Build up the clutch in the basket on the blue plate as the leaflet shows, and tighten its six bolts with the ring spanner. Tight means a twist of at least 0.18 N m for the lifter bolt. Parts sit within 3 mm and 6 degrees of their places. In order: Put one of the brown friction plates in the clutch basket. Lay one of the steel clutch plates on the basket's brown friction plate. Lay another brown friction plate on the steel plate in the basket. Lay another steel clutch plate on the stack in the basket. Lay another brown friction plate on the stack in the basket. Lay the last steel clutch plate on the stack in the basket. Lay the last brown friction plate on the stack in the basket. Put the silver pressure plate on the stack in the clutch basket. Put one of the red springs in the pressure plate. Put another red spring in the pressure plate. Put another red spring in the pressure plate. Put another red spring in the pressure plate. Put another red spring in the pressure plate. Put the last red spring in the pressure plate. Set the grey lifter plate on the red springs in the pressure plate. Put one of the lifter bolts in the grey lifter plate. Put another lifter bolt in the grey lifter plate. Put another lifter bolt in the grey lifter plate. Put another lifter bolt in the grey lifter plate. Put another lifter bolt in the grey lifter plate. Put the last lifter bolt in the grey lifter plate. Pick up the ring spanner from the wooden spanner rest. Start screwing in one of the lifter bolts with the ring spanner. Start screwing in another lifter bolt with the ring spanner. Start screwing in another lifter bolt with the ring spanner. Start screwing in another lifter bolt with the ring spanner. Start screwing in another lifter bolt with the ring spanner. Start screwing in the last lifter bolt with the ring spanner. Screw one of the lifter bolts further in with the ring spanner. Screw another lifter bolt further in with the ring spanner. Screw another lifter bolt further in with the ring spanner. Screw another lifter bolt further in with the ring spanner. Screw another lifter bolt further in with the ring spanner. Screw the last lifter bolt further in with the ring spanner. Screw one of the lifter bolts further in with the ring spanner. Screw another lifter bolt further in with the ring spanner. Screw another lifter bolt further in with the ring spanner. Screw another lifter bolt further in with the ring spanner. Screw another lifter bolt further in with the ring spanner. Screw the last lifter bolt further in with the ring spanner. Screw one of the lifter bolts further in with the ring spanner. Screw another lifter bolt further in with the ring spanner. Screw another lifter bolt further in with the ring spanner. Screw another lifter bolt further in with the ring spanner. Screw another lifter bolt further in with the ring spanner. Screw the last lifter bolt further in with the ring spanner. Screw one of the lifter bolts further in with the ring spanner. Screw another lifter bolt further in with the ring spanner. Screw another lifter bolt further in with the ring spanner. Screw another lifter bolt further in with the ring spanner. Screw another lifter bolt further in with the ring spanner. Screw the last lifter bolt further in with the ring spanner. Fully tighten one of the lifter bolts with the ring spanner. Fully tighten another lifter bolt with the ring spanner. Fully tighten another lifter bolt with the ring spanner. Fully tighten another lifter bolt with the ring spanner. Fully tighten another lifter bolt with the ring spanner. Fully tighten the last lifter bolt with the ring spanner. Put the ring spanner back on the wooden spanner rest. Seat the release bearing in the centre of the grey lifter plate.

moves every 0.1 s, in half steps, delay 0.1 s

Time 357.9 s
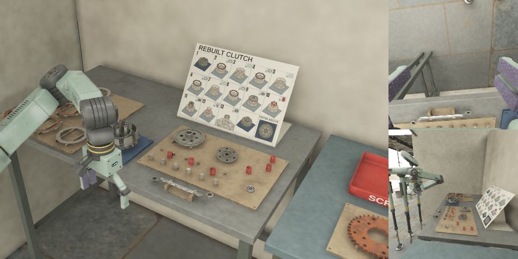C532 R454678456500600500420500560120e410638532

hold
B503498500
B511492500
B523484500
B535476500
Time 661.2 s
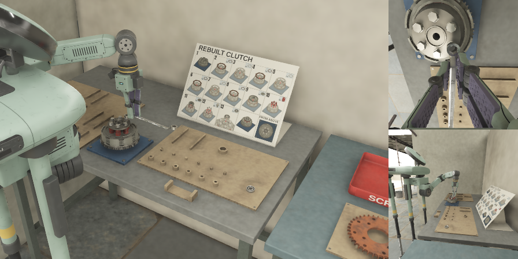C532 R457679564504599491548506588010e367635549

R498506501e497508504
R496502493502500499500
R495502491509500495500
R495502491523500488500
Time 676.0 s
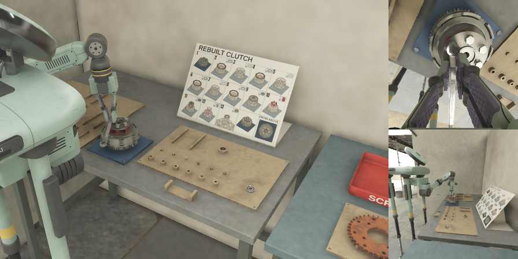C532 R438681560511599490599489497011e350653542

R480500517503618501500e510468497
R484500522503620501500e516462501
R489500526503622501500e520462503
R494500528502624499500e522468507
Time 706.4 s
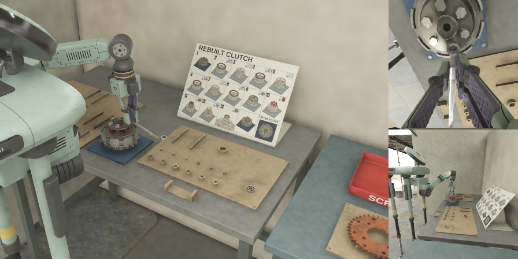C532 R456679556506600493564501577010e364637547

R504506507493472504500e509498504
R499506498498492501500e499500498
R496502493504500498500e491502496
R495502491510500493500
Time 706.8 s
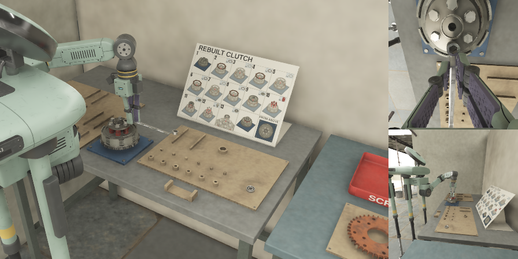C532 R457680557505599491548506587010e366636549

R495502491521500485500
R495504491525500483500
hold
R501500497503500496500
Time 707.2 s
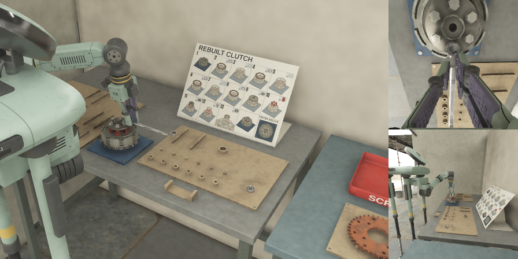C532 R456680555514599505548489587010e360637544

hold
hold
R495500494499524498500
R488502490499554498500
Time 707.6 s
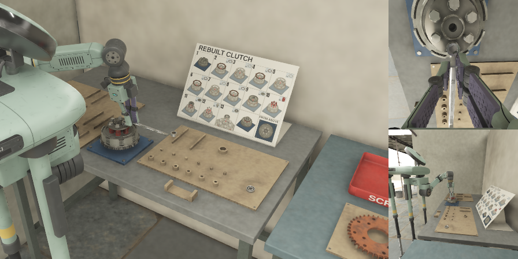C532 R456681555514599505549489586010e359637544

R481502489500586500500e496572531
R477502490499608503500e506582542
R473500496499620503500
R473500500498618501500e506530515
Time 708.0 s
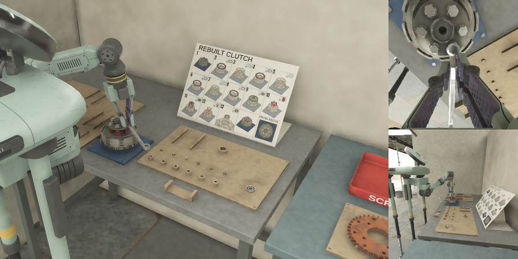C532 R452681553515599496591488540010e358650549

R474500507500620500500e504492498
R477500512503616501500e497462486
R480500517503618501500e507460492
R481500521503620501500e513460495
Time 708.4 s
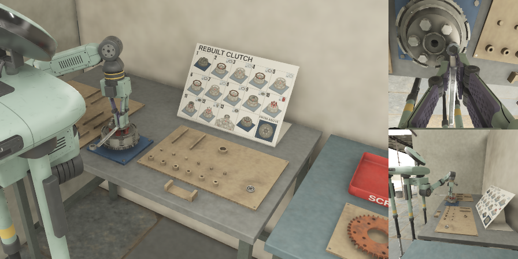C532 R447681553507599486590488459010e359652551

R488500524502618499500e517462498
R494500528502622499500e521462501
R499500530502624499500e526468507
R506500529504624498500e527474509
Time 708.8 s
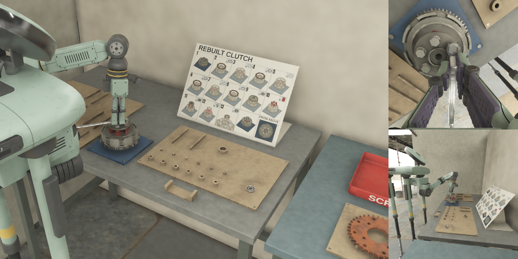C532 R444681558494599485528487405010e362645550

R511500526503624496500e528480510
R518500522503622496500e526480507
R523500518501622497500e522488509
R527500513501624497500e521494510
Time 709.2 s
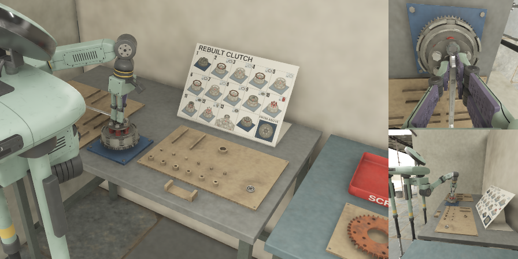C532 R445681563485599496445488417010e367641552

R529500508499626498500e515496508
R530500502499624498500e510508511
R531500495498626496500e502506504
R529500490496624497500e497512504
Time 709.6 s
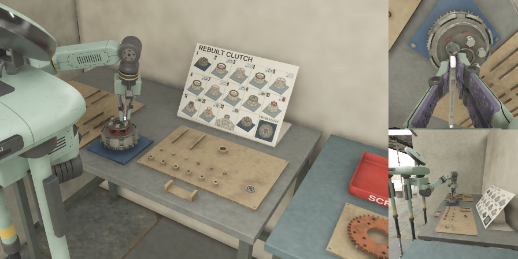C532 R451681565488599511401488501010e370641554

R525500483497624499500e491512500
R523500479497624499500e487514497
R517500480497604499500e485514497
R512500485497580499500e491524505
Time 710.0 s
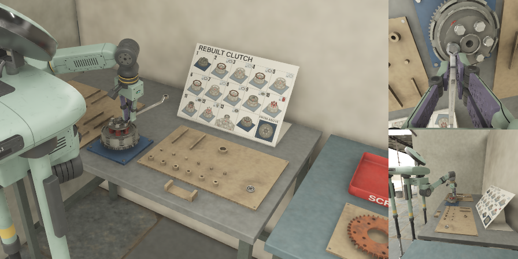C532 R455681563498599516429487569010e369642554

R506494490497548499500
R503484496497516499500
R497484504499482498500
R493492508500456500500
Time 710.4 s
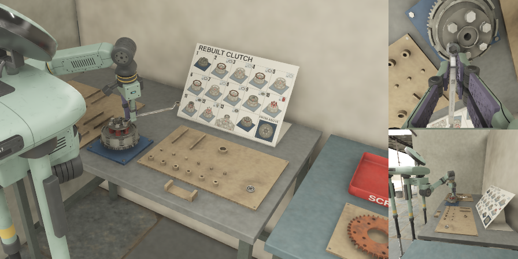C532 R456679562503599514450489586010e368645554

R483498515500428500500
R477498521500404500500e498460479
R470498520502388499500
R466498517502384499500e496476484
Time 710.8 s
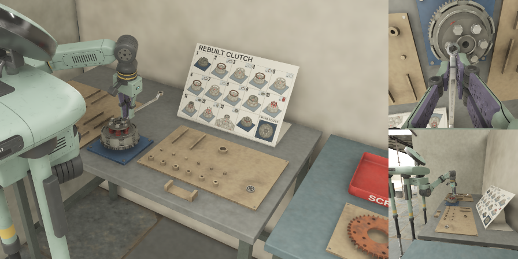C532 R452679565494599513412489545010e368638551

R465500511502384499500e496494493
R465500507500382500500e494504496
R466500499500384500500e488506495
R467498497500384500500e484504490
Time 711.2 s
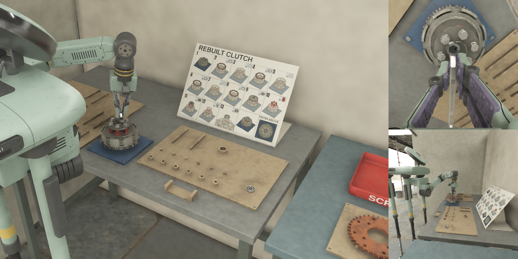C532 R445679567486599505407489465010e367635549

R469500491500384500500e481506489
R473500487500384500500e477508485
R478500484500382500500e474510484
R482498482500382500500e474506480
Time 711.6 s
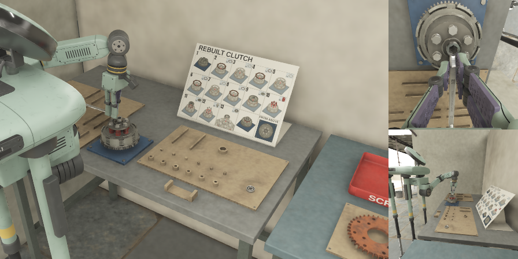C532 R439679565487599493464489408010e362637546

R488498481500384500500e473506478
R493500481500382500500e471506474
R498500483500384500500e474512480
R501500484498384501500e476502474
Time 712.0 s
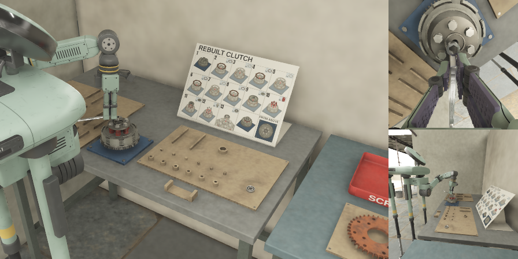C532 R437679561497599486545489411010e356638541

R505500488498386501500e477498473
R509498491498384501500e479502477
R512498496500382500500e483496475
R514498502500382500500e486500482
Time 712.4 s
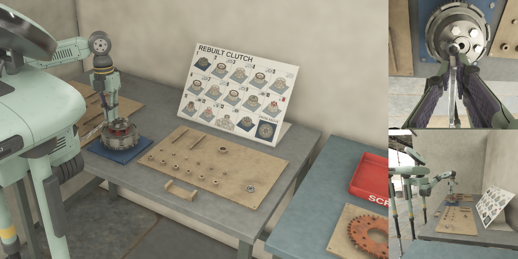C532 R438679559509599488595488473010e351639536

R515500508498384505500e501502502
R520500512494382510500e516498519
R521500519491384514500e527496531
R523498522489382513500e532498535
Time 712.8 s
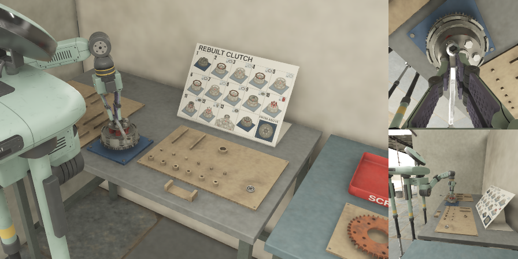C532 R442679561511599495585493552010e351639535

R516500523488398511500e529512539
R510504520487422509500e522508529
R505506513489452505500e513504516
R503506505
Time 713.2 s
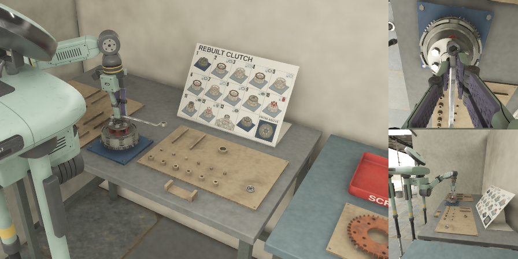C532 R445679565506599492533505594010e357639543

R500504496
R498502492504500498500
R496502488514500493500
R496504488528500488500
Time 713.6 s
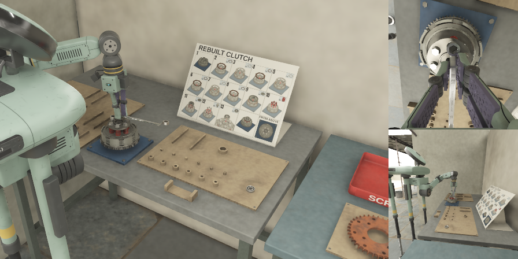C532 R445680565507600494532503595010e357639542

R497504490525500487500
hold
hold
R495500494498524501500
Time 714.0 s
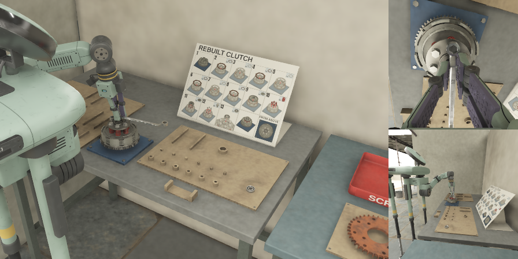C532 R444680563513599508531488594010e351640537

R490502489500554500500
R484502486499586498500
R477502487498606501500e499582537
R475502490498618501500e503560528
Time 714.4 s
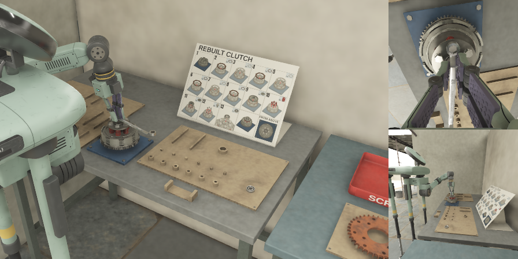C532 R442681561516599502568487572010e350648539

R473502496501620502500e501516506
R473500500501618502500e499486494
R474500507501616502500e502468490
R475500513501618502500e508462494
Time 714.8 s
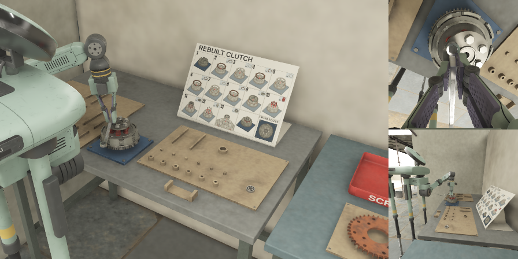C532 R437681560510599488598488486010e350653542

R480500517502618499500e512460496
R484500522502620499500e516462501
R489500526504624498500e522462504
R494500528504622498500e525462505
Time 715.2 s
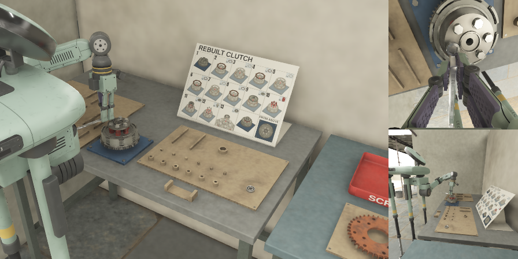C532 R433681562500599483564487424010e352647542

R499500530504626498500e525468510
R507500528504626498500e527482518
R514498527504624498500e524488517
R519498524501626497500e522486511
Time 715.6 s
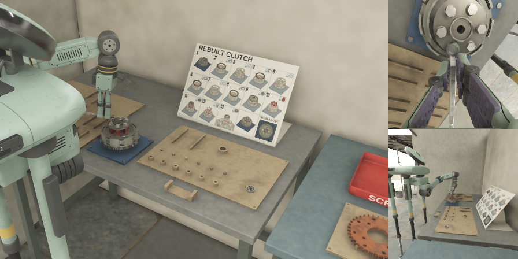C532 R432681568487599490482488402010e356642544

R523500519501626497500e518496513
R527500513501624497500e513494507
R530500507500624496500e508510512
R531500500498624496500e500506504
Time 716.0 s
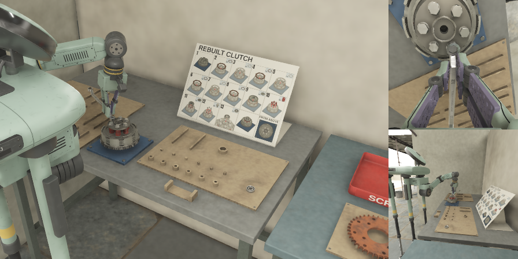C532 R436681572484599505408487462010e361640547

R530500493498624496500e495512503
R528498488498626496500e491510496
R525498483497622499500e486514494
R520498483497608499500e487512493
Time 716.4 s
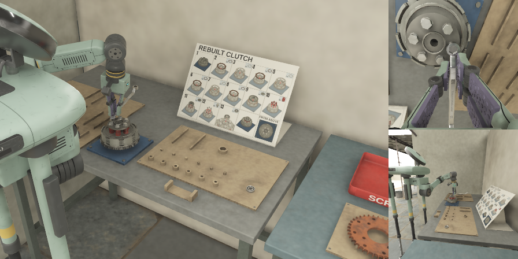C532 R441681572492599514407488536010e360642547

R515498486497584499500e492520502
R509492491497548499500
R503484496497514499500
R500484500499482498500
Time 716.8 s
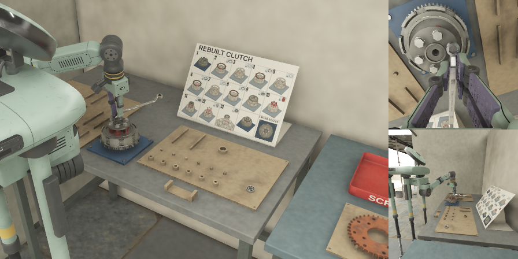C532 R443680570500599516436488576010e358645547

R497492504500458500500
R491498505500428500500
R487500505500402500500e510464488
R482498500502386499500e513480498
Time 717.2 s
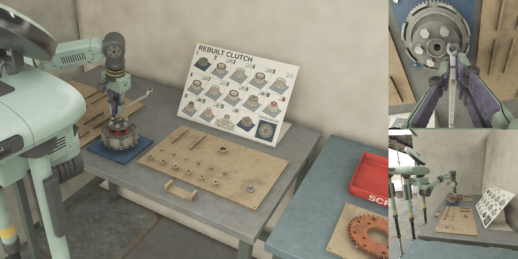C532 R442679570494599514412488546010e359640545

R482500496502384499500e511498508
R481498489500384500500e505500506
R481500485499380498500e500500500
R483500480500382500500e495500496
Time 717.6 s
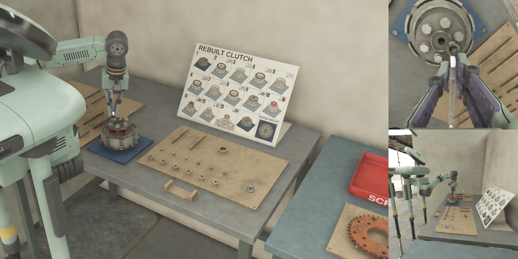C532 R438679568486599503410488457010e361637545

R484500477500380500500e492502493
R488498472500382500500e486504489
R492498468500382500500e484502486
R498500465500382500500e483504484
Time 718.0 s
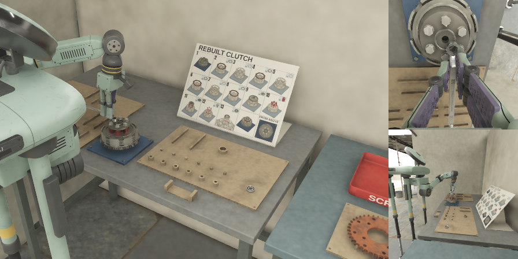C532 R436679564487599493463488408010e359637544

R502500465500380500500e479504481
R509500466500380500500e480508483
R514498466498384501500e481510485
R518500468498382501500e483500480
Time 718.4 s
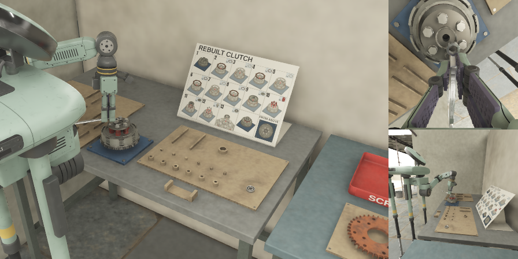C532 R437679557497599486544489411010e355638540

R522500473498380501500e482496478
R526498476500382500500e485494479
R527498482500388500500e490496485
R529500487497388504500e503498501
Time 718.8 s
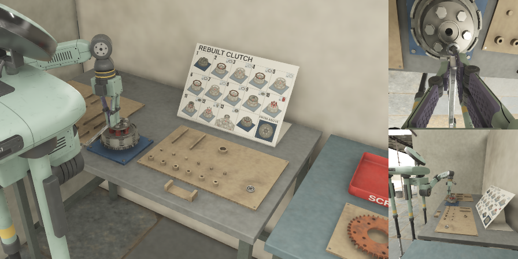C532 R441679551509599488596488473010e351638536

R532500492496386509500e519502524
R532500501496384513500e534502539
R531498511492382515500e539496541
R523500518489394513500e534502536
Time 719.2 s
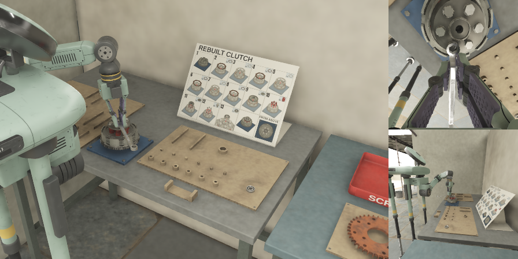C532 R448679551508600495580497560010e356637541

R516502519486416512500e529504530
R507504514488446508500e519498515
R504506507e506496504
R499504498500494500500e496500497
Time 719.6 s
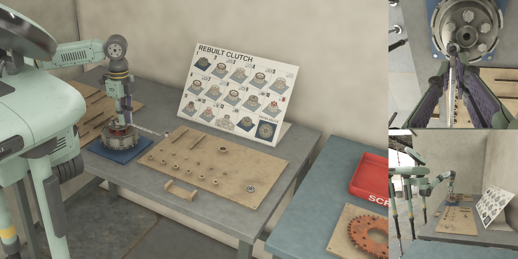C532 R451679554505599490548506587010e360637545

R496504493504500498500
R495502491512500492500
R495504489524500485500
R495504491523500484500
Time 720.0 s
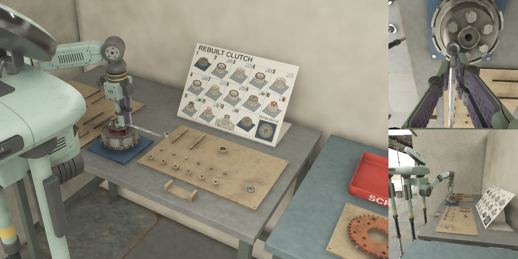C532 R450680552510600500548496588010e356638541

R497502495513500491500
R501500497501500497500
hold
hold
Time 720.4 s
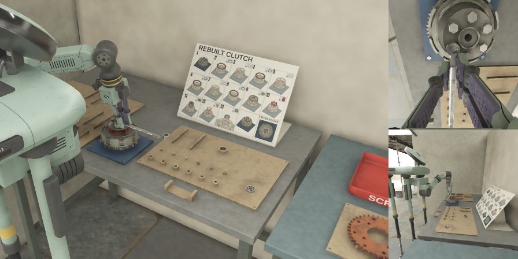C532 R450681552514599506547488587010e353639539

R495500494499524498500
R488500490499552498500
R481502489499586498500e496578536
R475502490498610501500e506590546
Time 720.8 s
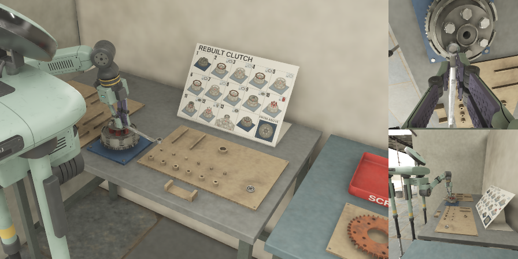C532 R448681550516599501573487567010e352648542

R472502494498620501500e512578541
R473502500501620502500e506522512
R474500507501618502500e496474488
R477500512503618501500e496450479
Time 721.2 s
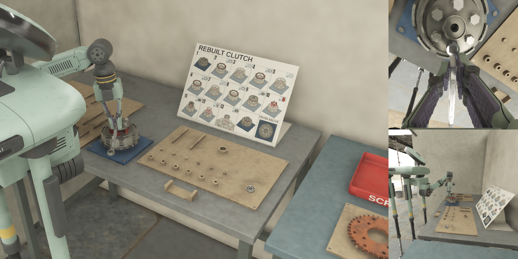C532 R444681549513599489599487500010e353657547

R480498517503618501500e504450487
R483498520503618501500e512454494
R488498524502620499500e520456499
R492498529502624499500e522464504
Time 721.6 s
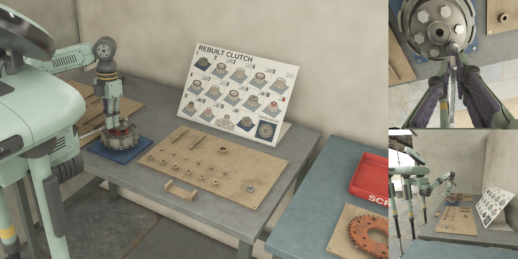C532 R439681552500599483567488427010e354648544

R499500530504624498500e526472511
R506500529503624496500e527478513
R512500528501624497500e526484516
R517498525501624497500e527484513
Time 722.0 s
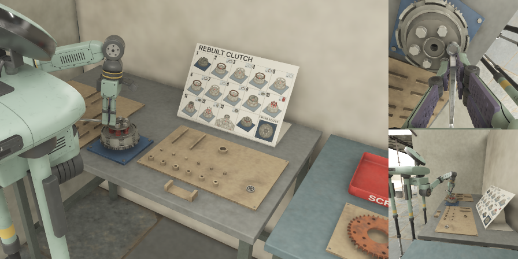C532 R438681557488599489486487402010e359642546

R523498519501624497500e523488513
R527498513500626496500e518496513
R529498508500626496500e513496507
R530498502500624496500e506508508
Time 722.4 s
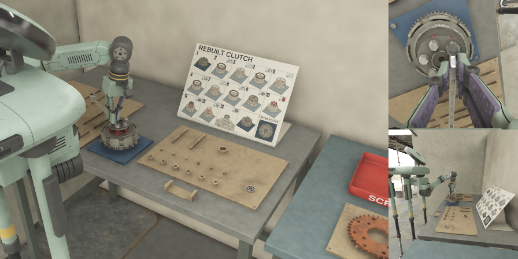C532 R441681561483599502416487448010e364640549

R531498495498626496500e504510507
R530500489499628498500e495504498
R528500484497624499500e492516502
R523498479497622499500e487522500
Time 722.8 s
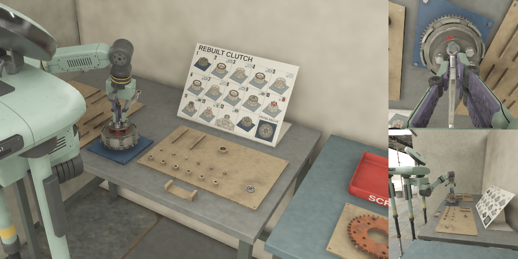C532 R447681561491598515406487532010e364641550

R517498480496606500500e488532506
R512498485497584499500e489528505
R506492490497548499500e494512501
R503484496497514499500e497490495
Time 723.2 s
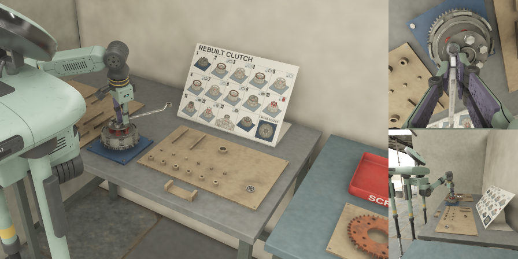C532 R450681558502599516448487584010e362646551

R499484503499482498500
R497492511500458500500
R490498521500428500500
R484500526500402500500e508460485
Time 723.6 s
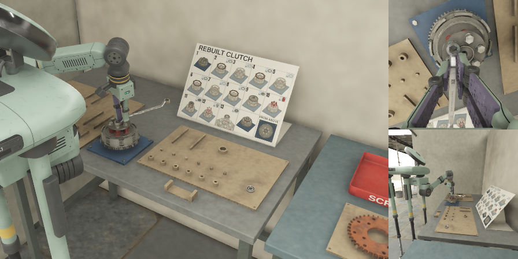C532 R450679559499599515434488574010e362642549

R479498524502390499500e509474491
R478498523502386499500e509490500
R477498516500386500500e507494501
R476500510500384500500e503496501
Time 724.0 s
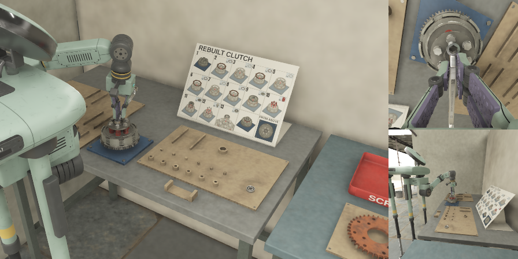C532 R445679565489599510401488505010e364636547

R476500506502384499500e497502499
R477500503502384499500e495506498
R481500498500384500500e491506496
R486498494500386500500e488502490
